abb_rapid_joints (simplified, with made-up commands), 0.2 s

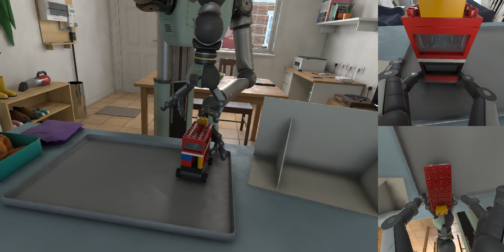R joints 107 46 -121 109 -70 6 -71, 490 -266 194, -2 -2 -100, -74 -67 3, 81, tips 0 -50 145, 23 102 129, 0 48 146, -23 98 133. L joints 16 9 -76 88 19 -27 107, 452 -221 48, 62 -65 -44, -74 -66 -7, 58, tips 0 39 145, 23 -77 145, 0 -36 147, -23 -78 145. Torso joints 788. Base. Camera 984 -638 410, -76 52 -38, 54 84 6
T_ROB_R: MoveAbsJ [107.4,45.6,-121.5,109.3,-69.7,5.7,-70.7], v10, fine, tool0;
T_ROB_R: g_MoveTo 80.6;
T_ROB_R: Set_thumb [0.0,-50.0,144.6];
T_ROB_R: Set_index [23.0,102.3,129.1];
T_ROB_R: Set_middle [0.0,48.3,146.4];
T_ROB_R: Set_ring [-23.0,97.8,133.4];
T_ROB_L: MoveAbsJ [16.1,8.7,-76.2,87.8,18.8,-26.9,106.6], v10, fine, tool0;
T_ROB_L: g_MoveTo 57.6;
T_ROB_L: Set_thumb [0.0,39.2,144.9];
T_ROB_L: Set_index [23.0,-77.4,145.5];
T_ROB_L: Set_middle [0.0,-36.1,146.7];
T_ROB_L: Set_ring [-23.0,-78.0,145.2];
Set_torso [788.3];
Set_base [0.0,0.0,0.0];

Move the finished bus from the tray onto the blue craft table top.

T_ROB_R: MoveAbsJ [105.3,45.6,-122.0,108.8,-68.0,3.5,-71.0], v100, fine, tool0;
T_ROB_R: g_MoveTo 81.4;
T_ROB_R: Set_thumb [0.0,-50.4,144.6];
T_ROB_R: Set_index [23.0,102.4,129.0];
T_ROB_R: Set_middle [0.0,48.7,146.3];
T_ROB_R: Set_ring [-23.0,102.4,128.7];
T_ROB_L: g_MoveTo 43.0;
T_ROB_L: Set_thumb [0.0,20.9,141.4];
T_ROB_L: Set_index [23.0,-78.1,144.9];
T_ROB_L: Set_middle [0.0,-7.2,138.8];
T_ROB_L: Set_ring [-23.0,-78.2,144.9];
Set_base [-0.2,0.0,0.0];
